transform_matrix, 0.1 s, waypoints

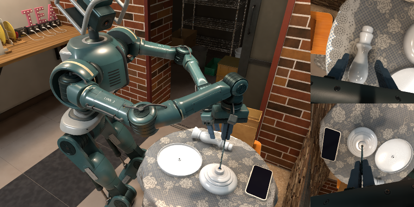R 592 -169 984, 0 0 -100, -95 -30 0, 5. L 557 40 830, 31 -8 -95, -25 -97 0, 58. Base. Camera 542 -892 1562, -23 81 -54, 96 27 -1
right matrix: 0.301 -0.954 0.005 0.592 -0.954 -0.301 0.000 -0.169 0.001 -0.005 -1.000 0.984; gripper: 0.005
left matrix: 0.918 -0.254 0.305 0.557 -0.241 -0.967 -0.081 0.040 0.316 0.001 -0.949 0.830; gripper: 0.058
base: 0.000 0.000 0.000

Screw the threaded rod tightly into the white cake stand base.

right matrix: -0.377 -0.926 0.000 0.591 -0.926 0.377 -0.002 -0.169 0.002 -0.001 -1.000 0.985; gripper: 0.000
left matrix: 0.918 -0.254 0.305 0.556 -0.241 -0.967 -0.081 0.041 0.315 0.001 -0.949 0.830
